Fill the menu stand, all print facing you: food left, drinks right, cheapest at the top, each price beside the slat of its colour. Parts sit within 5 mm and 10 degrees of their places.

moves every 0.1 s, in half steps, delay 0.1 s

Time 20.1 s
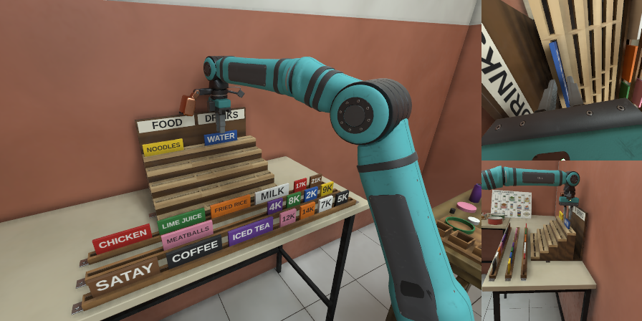C524 R480565474499600500546501411031

R576440456
R601482439
R612518433
R613548431
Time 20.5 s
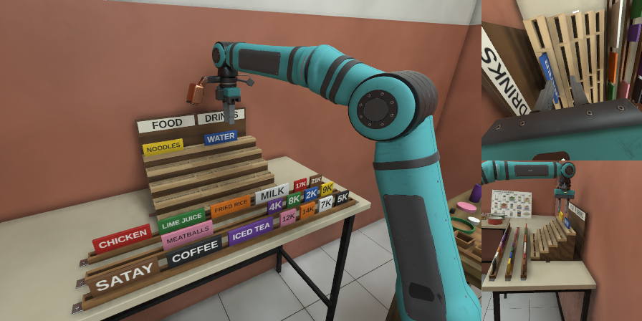C524 R493559466499600500546501411032

R613562431
R613564431
R615564431
R615564431
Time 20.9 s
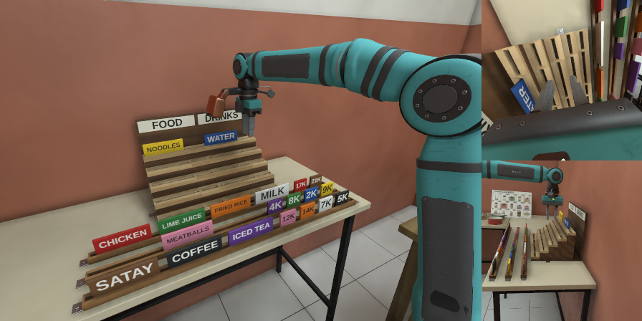C524 R511570456499600500546501411032

R613564431
R613564431
R612564433
R612564433
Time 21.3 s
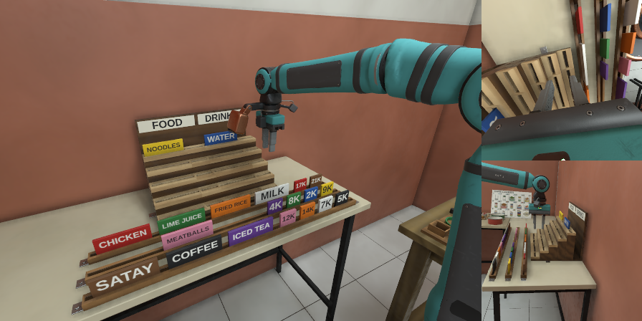C524 R529581445499600500546501411032

R612564433
R613564431
R611562430
R608554433
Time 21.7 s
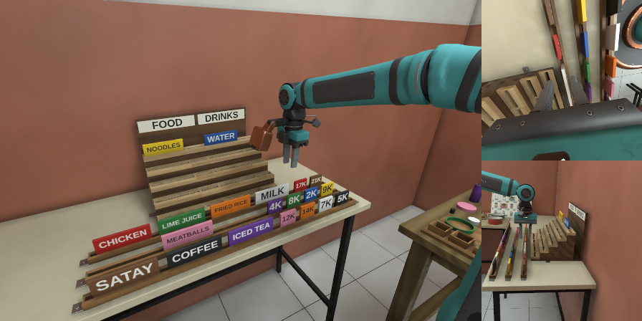C524 R547591435499600500546501411032

R599546440
R571548458
R539552476
R514542490
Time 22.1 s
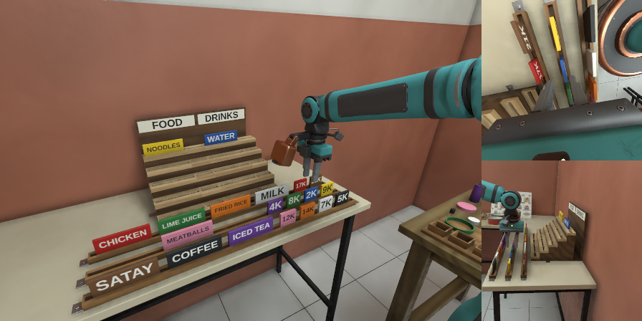C524 R560600427499600500546501411032

hold
R501506498
hold
hold
hold
